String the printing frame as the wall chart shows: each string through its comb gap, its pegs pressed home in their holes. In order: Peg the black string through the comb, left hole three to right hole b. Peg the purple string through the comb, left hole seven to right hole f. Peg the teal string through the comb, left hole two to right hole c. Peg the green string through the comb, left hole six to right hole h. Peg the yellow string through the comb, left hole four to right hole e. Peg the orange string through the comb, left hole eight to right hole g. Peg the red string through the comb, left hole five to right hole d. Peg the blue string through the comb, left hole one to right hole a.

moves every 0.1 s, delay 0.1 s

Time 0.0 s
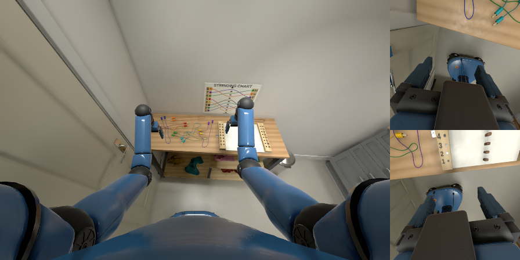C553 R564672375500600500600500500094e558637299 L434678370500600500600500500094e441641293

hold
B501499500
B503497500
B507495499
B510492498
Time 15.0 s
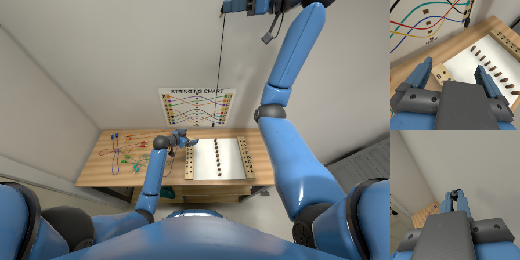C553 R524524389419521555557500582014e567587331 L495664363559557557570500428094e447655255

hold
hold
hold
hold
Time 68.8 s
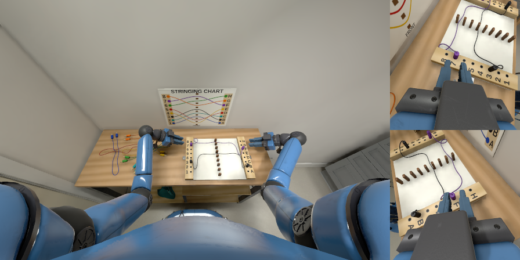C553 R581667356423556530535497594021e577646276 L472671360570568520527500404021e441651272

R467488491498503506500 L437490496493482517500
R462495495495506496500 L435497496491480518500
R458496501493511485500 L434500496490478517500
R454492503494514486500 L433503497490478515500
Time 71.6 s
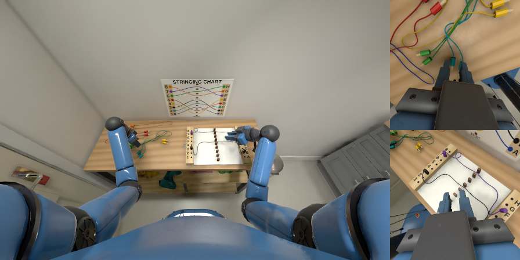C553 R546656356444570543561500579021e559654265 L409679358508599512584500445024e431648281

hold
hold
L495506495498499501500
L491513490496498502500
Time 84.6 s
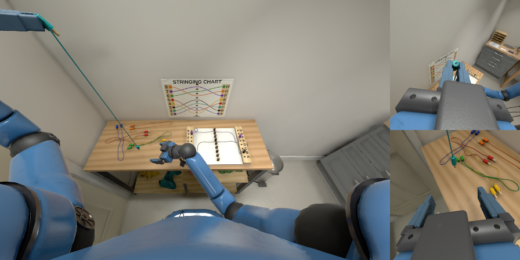C553 R446664335423557528534500594094e540654260 L410524347580521556557500418014e378589301

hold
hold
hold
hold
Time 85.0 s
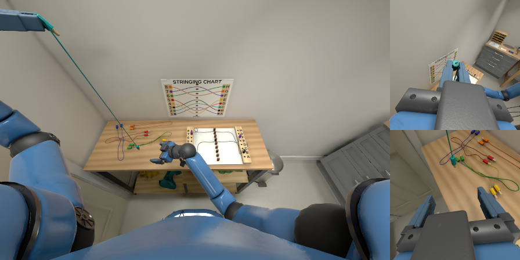C553 R446664335423557528534500594094e540654260 L410524347580521556557500418014e378589301

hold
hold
R490503504500500500468
R479506508
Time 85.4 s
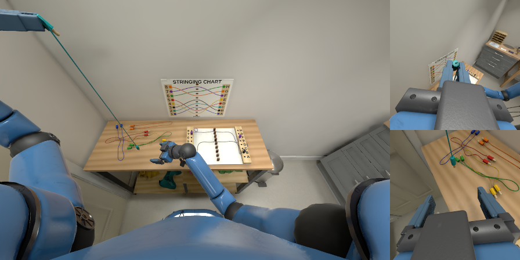C553 R444665336423557528534500594094e539653261 L410524347580521556557500418014e378589301

R469508511
R463510514
R460510515
R459509516
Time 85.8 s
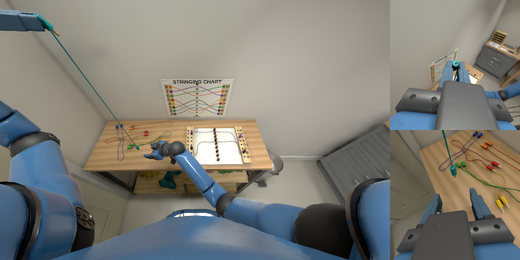C553 R427670343423557527534500594062e529649269 L410524347580521556557500418014e378589301

R463507514
R468506511
R475504509
R482502506
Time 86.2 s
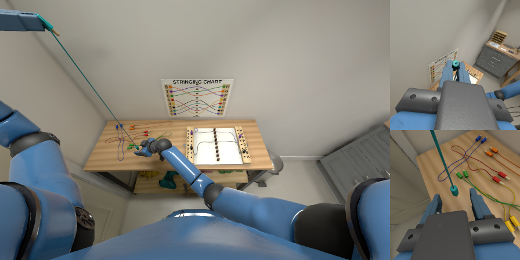C553 R413672348423557527534500594062e518642277 L410524347580521556557500418014e378589301

R491501503
hold
hold
hold
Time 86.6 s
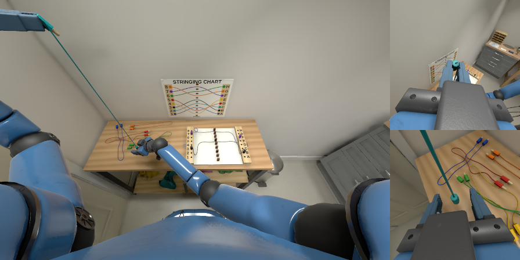C553 R412672348423557528534500594062e516641278 L410524347580521556557500418014e378589301

R500499500
hold
hold
hold
hold
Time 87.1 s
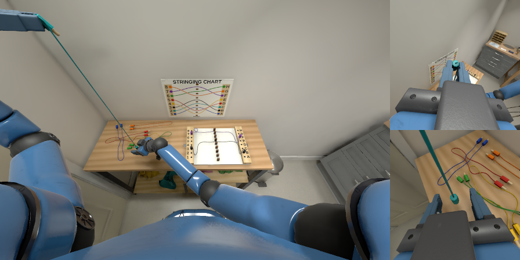C553 R412672348423557528534500594062e516641278 L410524347580521556557500418014e378589301

R502499498500500500460
R503499497500500500460
R502499498500500500460
R501499499500500501460
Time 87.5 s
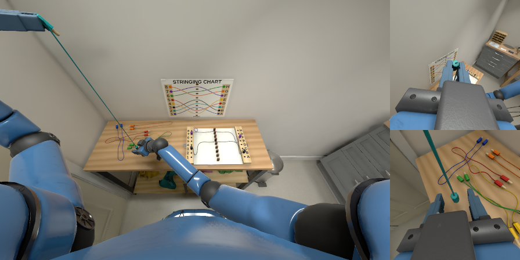C553 R413672347423558528534500594038e517642277 L410524347580521556557500418014e378589301

R500500499500500500462
R500500500
hold
hold
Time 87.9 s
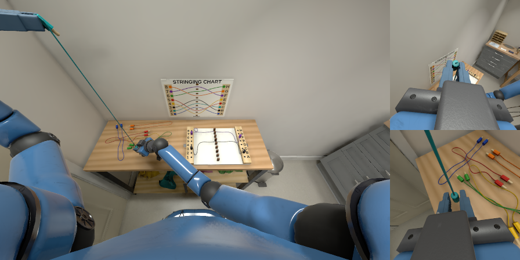C553 R413672347423558528534500594015e517642277 L410524347580521556557500418014e378589301

hold
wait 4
R501500499
hold
hold
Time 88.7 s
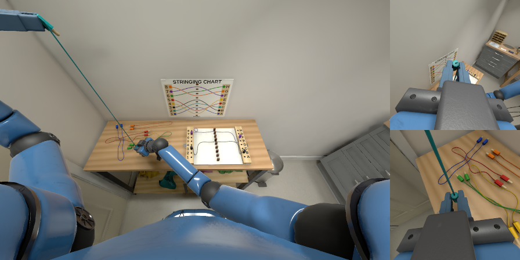C553 R413672347423558528534500594014e517642277 L410524347580521556557500418014e378589301

hold
R512489503500502501500 L505512502499499501500
R526477506500504501500 L511525505498498502500
R539471507500504500500 L517533507497498503500
R548468509500505500500 L520538507496498504500
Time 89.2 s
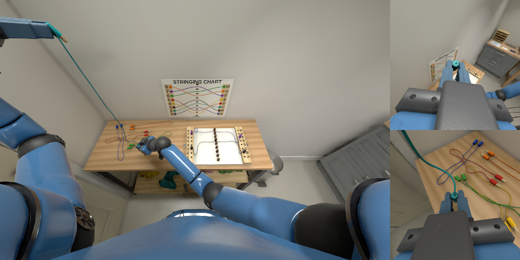C553 R423664349424557531538500592014e523645275 L414533349578524557559500419014e383596302

R554468509500506500500 L522541508496498505500
R557469509500506500500 L523541508497498505500
R560473510500506500500 L523540508497498504500
R562476510500506500500 L523540508498498503500
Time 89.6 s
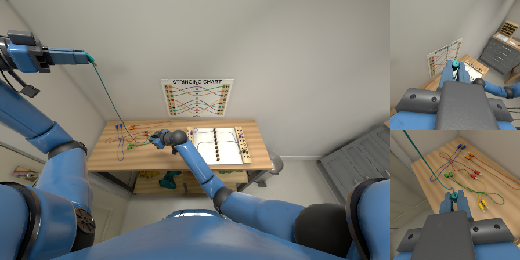C553 R445652353427557537545500589014e534650271 L423549352575531558561500421014e393610304

R562479509499506500500 L524539507498498502500
R563481509499505499500 L526539507498497502500
R564483508500505499500 L526538507498497503500
R565486508500505500500 L525538507497498503500
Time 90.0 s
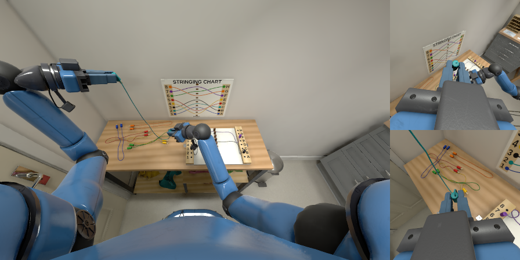C553 R473643357430557543553500585014e543652269 L434567356571536560565500424014e407624301

R566488508500505500500 L525538506497498503500
R566490507500505500500 L526539506497498504500
R566492506500505500500 L526538506497498504500
R567494506500505500500 L526538505497498504500
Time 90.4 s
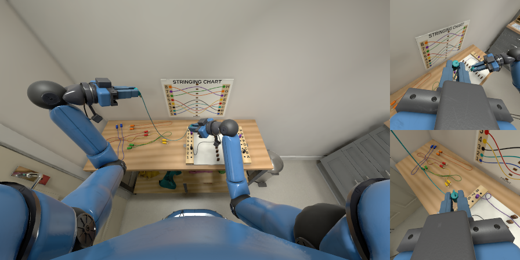C553 R502638359433557548559500581014e551653268 L445585359568542561567500426014e421635296

R567496506500505499500 L526539504496498504500
R567498505500505499500 L527539504495499504500
R567499505500504500500 L527540504495499505500
R567501505499504500500 L526540503496498504500
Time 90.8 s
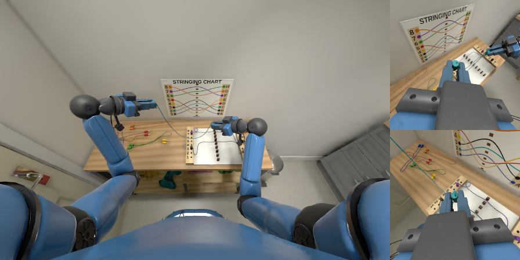C553 R531636362437557553565500576014e558652269 L457602361563550559569499427014e433644288

R567503504499504500500 L526540502497498503500
R567504502500503500500 L526540502498499503500
R567505502500503499500 L525540501499499502500
R565506502500503499500 L525540500499499501500
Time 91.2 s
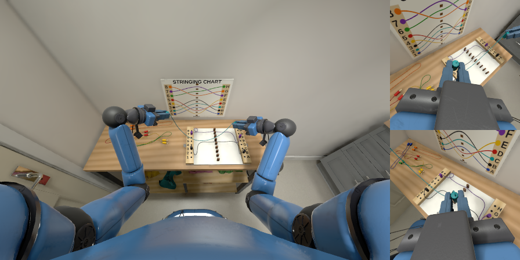C553 R561638363440557556568500573014e568650272 L469620362559555558570500429014e441650275

R559507501500502500500 L523537500499499501500
R551506501 L519532500499499501500
R541505501 L515526500
R530504500500501499500 L511519499
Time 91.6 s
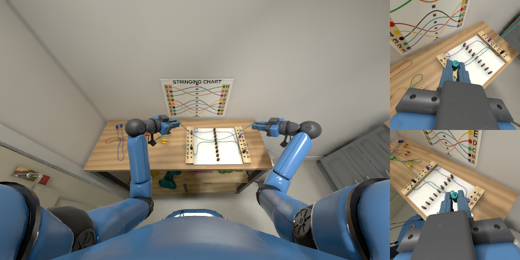C553 R586640363441557557570501571014e578647275 L479636362558557558571500430014e445653265

R516502499 L505510499
hold
hold
L500499500
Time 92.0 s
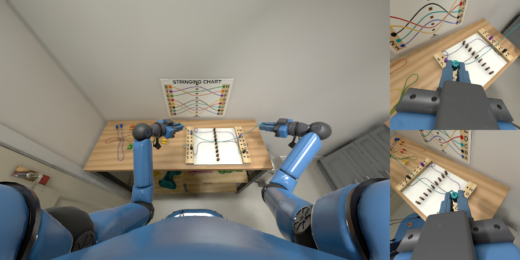C553 R592641363442557558571500571014e580646276 L481640362558557558571500430014e445654263

hold
hold
hold
L501499500
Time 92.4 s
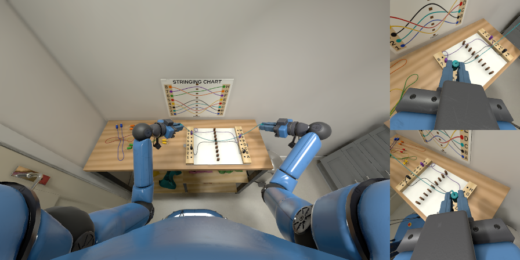C553 R592641363442557558571500571014e580646276 L481640362558557558571500430014e445654263

hold
L500500500
hold
hold
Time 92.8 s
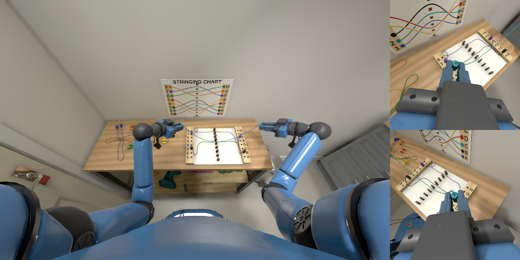C553 R592641363442557558571500571014e580646276 L481640362558557558571500430014e446654264

hold
hold
hold
R498511501 L503512501500501500500
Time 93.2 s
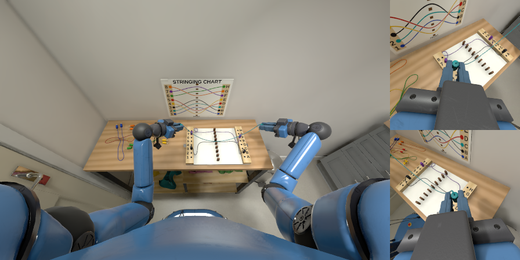C553 R592641363442557558571500571014e580646276 L481640362558557558571500430014e446654264

R494524502500499501500 L506526502
R487533502500498501500 L512534501500502500500
R480536501500497500500 L518537500500504501500
R469531500500495499500 L529533499500507500500
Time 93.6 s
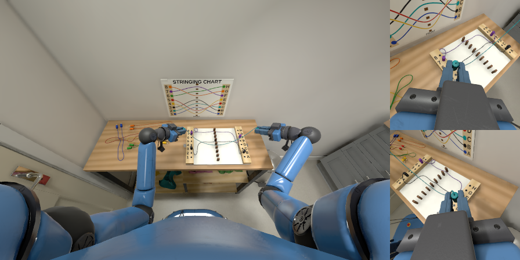C553 R586655364440557556568501573014e575649272 L487654363560558556568500427014e446655258

R460525498500493499500 L539526497500509500500
R455522496500490500500 L544523494500512500500
R457523494500488500500 L542524491500515500500
R468529492500485500500 L532529484500519500500
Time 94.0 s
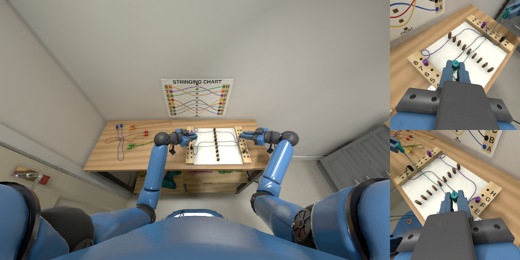C553 R566667362431557545555500584014e567651268 L507667360570558541551500414014e448654260

R482534489500482500500 L519533478500522500500
R506526488500481500500 L495526475500523500500
R527515488500482500500 L474515477500522500500
R535507492500487501500 L465507485500517500500
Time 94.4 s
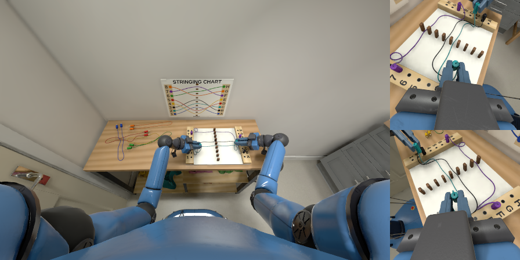C553 R568677358422557527532500595014e572649274 L504677350579558519523500403014e447654260

R532505496500493501500 L467504493499510500500
R522509499500497499500 L478508497
R510513499 L489513499500501500500
R503509499 L496510500
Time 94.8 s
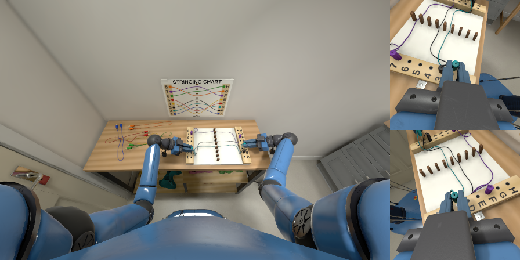C553 R578681356420556521526500597014e578645279 L494681349581557512514500401014e445654262

R501502500500500499500
hold
hold
R499500500
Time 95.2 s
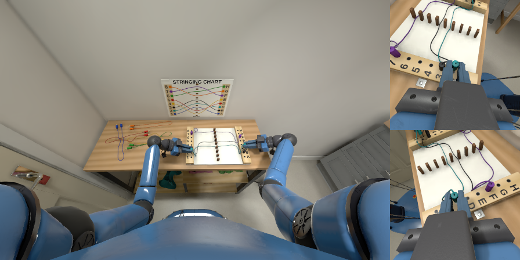C553 R578682356421557521526500597014e578645279 L494682349581557512514500401014e445654262

hold
R500502500 L499502499
R500504499 L499504499
R500505499499500499500 L499505499
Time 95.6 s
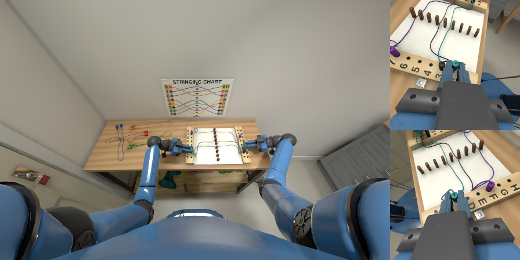C553 R578683356421557521526500597014e578645279 L494683348581557512514500401014e445654262

R500506500 L499505500
R500505500500500500500 L500505500
R500505500 L500505500
R500506500 L500506500500500501500
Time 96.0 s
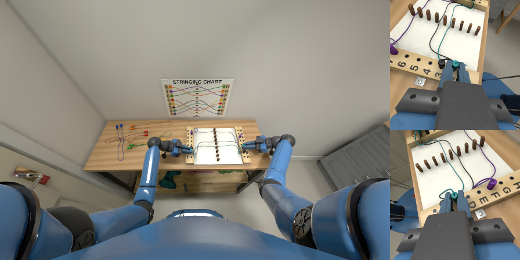C553 R578685356421557521525500597014e578645280 L494685349581557512514500401014e445654262

R500507500 L500507500
R499508500499500499500 L501508500499500502500
R499507500499500498500 L501507500
R499508500 L501508500
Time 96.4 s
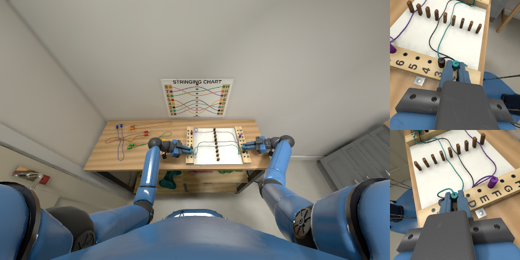C553 R579687357421558521526500597014e579645281 L494687349581558512514500401014e445654263

R499510500499500498500 L501510500500500502500
R499512501 L501511500
R500510500 L501510500
R500510500
